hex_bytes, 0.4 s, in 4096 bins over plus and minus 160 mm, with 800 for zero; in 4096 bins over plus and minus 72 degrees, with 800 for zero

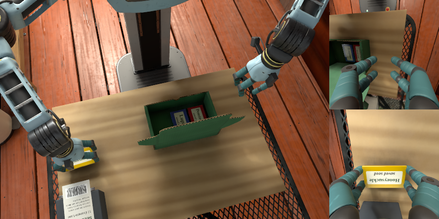R -264 779 172, 0 100 0, 95 0 31, 84, tips 19 -49 131, 19 51 131, -19 51 131, -19 -50 131. L 250 669 366, -17 98 -3, 96 17 23, 28, tips 18 22 131, 19 -23 131, -19 -23 131, -19 22 131. Base. Camera 1560, 0 92 40, 100 0 0

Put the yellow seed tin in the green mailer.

942CC25B28087FD4FA6178008008008008008008008008008008008008088027FC800800800BDA800800800800800800800800800800800800800800800
